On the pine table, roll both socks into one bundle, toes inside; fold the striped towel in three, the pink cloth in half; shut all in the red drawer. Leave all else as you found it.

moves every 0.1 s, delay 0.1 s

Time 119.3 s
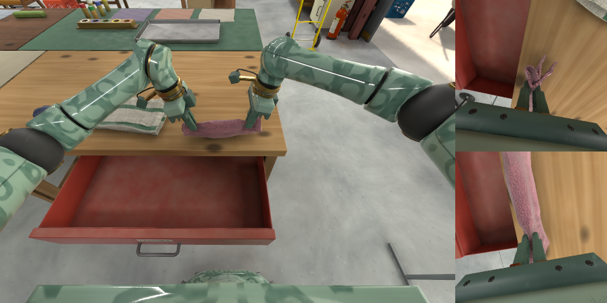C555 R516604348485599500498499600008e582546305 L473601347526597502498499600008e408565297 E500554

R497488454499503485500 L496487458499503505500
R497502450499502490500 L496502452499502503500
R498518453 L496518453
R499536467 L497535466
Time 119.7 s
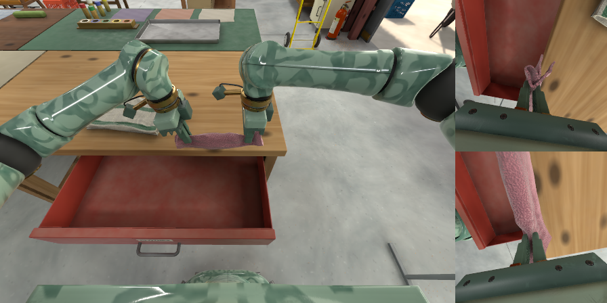C555 R514604328500600501500499600008e583540305 L471602329521598501501499600008e399567292 E500554

R500548482 L498547482
R500554492 L499554492
R501555496 L499555495
R501552492 L500552490500501500500
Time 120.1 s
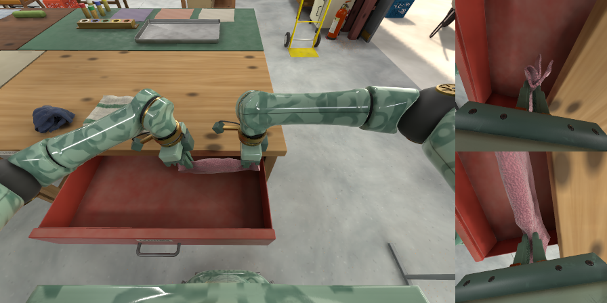C555 R514626323500600500500500600008e582554303 L471624324521598500501500600008e398578284 E500554

R501548485 L500547484
R501538475 L499537475e493510486
R501529467 L499529466e489506485
R501526464500501499500 L499525464
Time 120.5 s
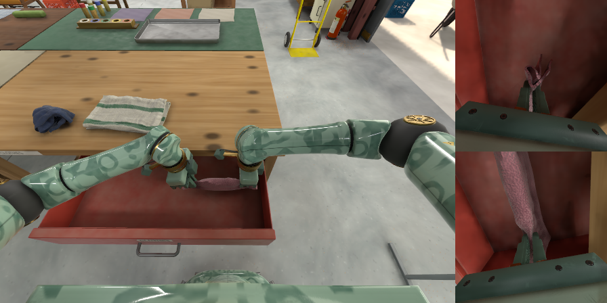C555 R514643313500600500500500600008e582565300 L471641313521598500501499600008e396584277 E500554

R501525465 L499525465
R501525469 L498525468
R501524473 L499523473
R501521481 L499520481
